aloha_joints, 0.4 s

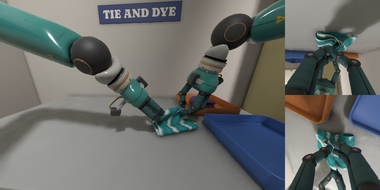R joints 98 63 -81 109 -101 60 45, 526 -112 58, 25 24 -94, -85 -41 -33, 0, tips 0 -9 147, 12 6 147, -12 6 148. L joints 99 58 -92 122 -139 34 134, 479 -12 60, 38 -61 -70, 90 43 11, 0, tips 0 4 146, 12 -7 148, -12 1 145. Torso joints 428. Base. Head 6 17. Camera 195 9 207, 95 10 -29, 10 -99 0
[1.727, 1.020, -1.613, 2.124, -2.419, 0.596, 2.347, 0.00, 0.000, 0.004, 0.146, 0.012, -0.007, 0.148, -0.012, 0.001, 0.145, 1.707, 1.099, -1.412, 1.906, -1.761, 1.051, 0.779, 0.00, 0.000, -0.009, 0.147, 0.012, 0.006, 0.147, -0.012, 0.006, 0.148, 0.428, 0.000, 0.000, 0.000, 0.102, 0.298]

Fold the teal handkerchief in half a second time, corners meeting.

[1.659, 1.011, -1.576, 2.095, -2.577, 0.635, 2.334, 0.00, 0.000, -0.009, 0.138, 0.012, 0.007, 0.142, -0.012, 0.008, 0.142, 1.665, 1.088, -1.402, 1.878, -1.875, 0.957, 0.796, 0.00, 0.000, 0.007, 0.139, 0.012, -0.005, 0.142, -0.012, -0.008, 0.142, 0.428, 0.000, 0.000, 0.000, 0.102, 0.298]
